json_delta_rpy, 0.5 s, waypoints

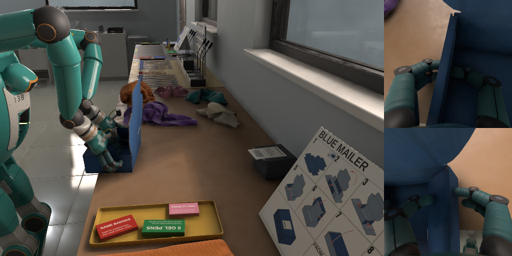R 466 -114 42, 55 21 -81, -8 -95 -30, 43, tips 0 -34 130, 12 19 131, -12 32 131. L 481 123 12, 69 7 -72, 3 -100 -7, 5, tips 0 11 127, 12 -10 129, -12 -12 129. Base. Camera 584 -1135 576, 13 92 -38, 99 -14 0

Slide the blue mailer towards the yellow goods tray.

{"right": {"position": {"x": 3.0, "y": -7.5, "z": -14.3}, "rotation": {"roll": -22.4, "pitch": -8.1, "yaw": 0.6}, "grip": 0.17, "thumb": {"thumb_x": 0.0, "thumb_y": 14.3, "thumb_z": -4.1}, "index": {"index_x": 0.0, "index_y": -10.8, "index_z": -4.9}, "middle": {"middle_x": 0.0, "middle_y": -10.7, "middle_z": -3.6}}, "left": {"position": {"x": -2.0, "y": 1.2, "z": -7.6}, "rotation": {"roll": -0.1, "pitch": 0.3, "yaw": 0.0}, "grip": 0.00, "thumb": {"thumb_x": 0.0, "thumb_y": -10.0, "thumb_z": -5.9}, "index": {"index_x": 0.0, "index_y": 10.7, "index_z": -5.3}, "middle": {"middle_x": 0.0, "middle_y": 10.0, "middle_z": -4.8}}, "base": {"forward": 0.4, "left": -0.2, "turn_left": 0.0}}
